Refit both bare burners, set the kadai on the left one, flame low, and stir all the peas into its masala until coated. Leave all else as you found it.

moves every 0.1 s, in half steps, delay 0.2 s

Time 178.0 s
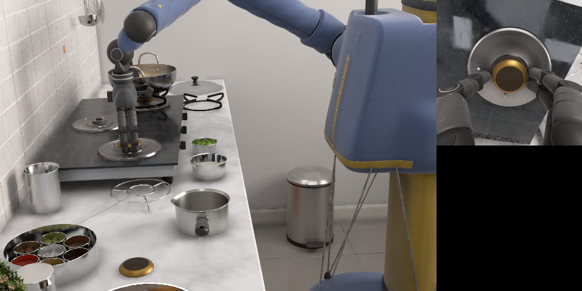C519 R428630672500600500517500401080t500448677i515551678m485551678e496517757

hold
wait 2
R502484499
R502460499
R511440504
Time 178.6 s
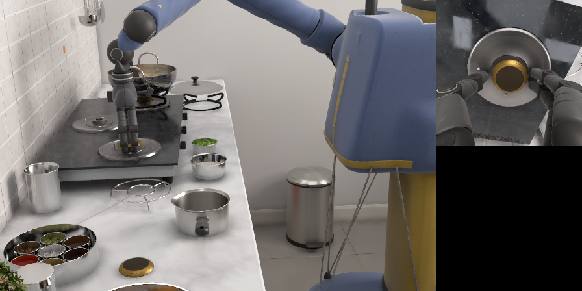C519 R428629672500600500517500401085t500445677i515553678m485553678e496517757

R526430508
R543440520496500506500
R562464528492500515500e508458596
R573482536489500519500e507464616
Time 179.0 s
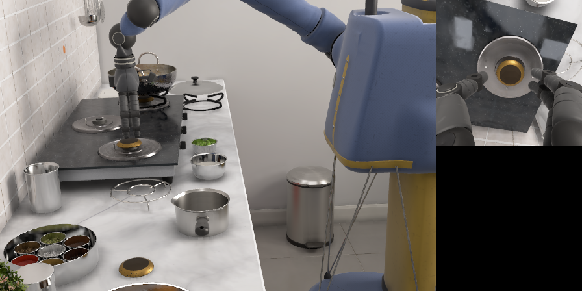C519 R431617673499600500517500401085t500445677i515553678m485553678e500511759

R582488536486500522500e510472622
R586492536483502528500e513480629
R591494538479502535500e517482627
R596496543477500535500e523484618
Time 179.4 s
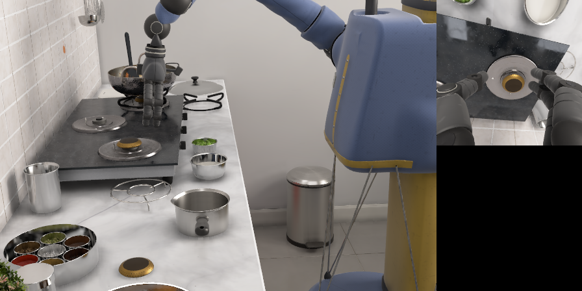C519 R446614681483598491517494402085t500445677i515553678m485553678e503502783

R604502546477500535500e525486603
R606514545479500535500e523490576
R595536541484500527500e509500542
R574554529490500516500e491514513
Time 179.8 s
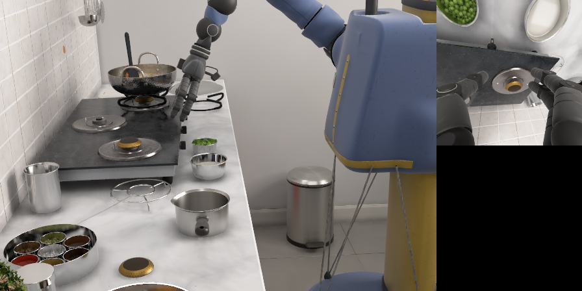C519 R467613690456587475519482403085t500445677i515553678m485553678e508497808

R543556515e480522496
R516546506e478524491
R504524500
R504504498
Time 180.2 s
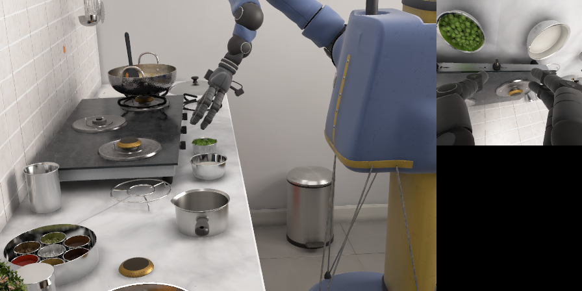C519 R479624696447580470521478405085t500445677i515553678m485553678e508498811

hold
hold
hold
hold
